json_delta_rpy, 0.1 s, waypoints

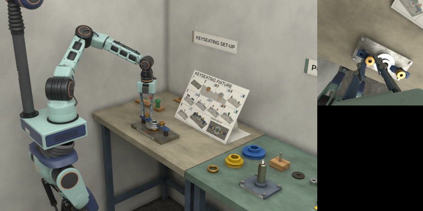R 506 -27 98, -1 1 -100, 66 -75 -1, 31. Base. Camera -692 -1642 988, 57 72 -39, 78 -62 -1

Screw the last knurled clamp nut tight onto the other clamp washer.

{"arm": {"position": {"x": 1.1, "y": 1.2, "z": 0.6}, "rotation": {"roll": -0.1, "pitch": 0.1, "yaw": -38.6}, "grip": 0.20}, "base": {"forward": -0.3, "left": 0.0, "turn_left": 0.0}}
